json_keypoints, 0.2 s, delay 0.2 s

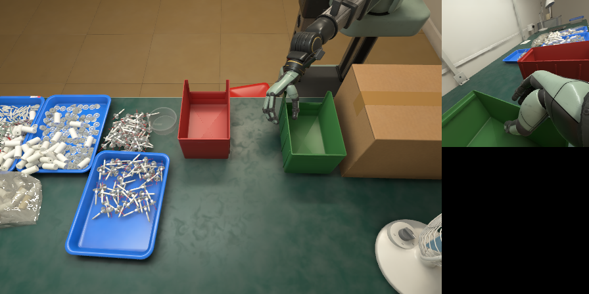R 621 -422 104, 74 21 -64, 27 -96 0, 44, tips 15 17 124, 21 76 126, 4 76 125, -12 76 121. Camera 1115 -604 759, -51 -2 -86, -1 100 -1
{"arm": {"points": [532.4, -446.3, 181.8, 612.3, -390.9, 104.5, 629.4, -452.5, 104.4], "thumb": [15.2, 17.5, 124.2], "index": [21.3, 76.4, 125.5], "middle": [3.7, 76.4, 125.5], "ring": [-12.3, 76.5, 121.3]}}

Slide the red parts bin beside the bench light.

{"arm": {"points": [515.0, -453.4, 219.7, 598.9, -401.8, 144.0, 612.0, -464.6, 142.9], "thumb": [15.2, 17.6, 124.2], "index": [21.4, 76.6, 125.5], "middle": [3.7, 76.5, 125.4]}}
